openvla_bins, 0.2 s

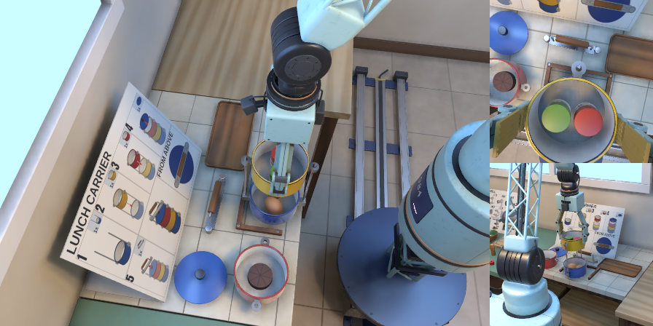R 77 -1 907, -1 51 86, 11 -86 51, 123. Camera 1836, 1 -51 -86

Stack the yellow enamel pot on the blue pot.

128 131 133 128 128 128 162
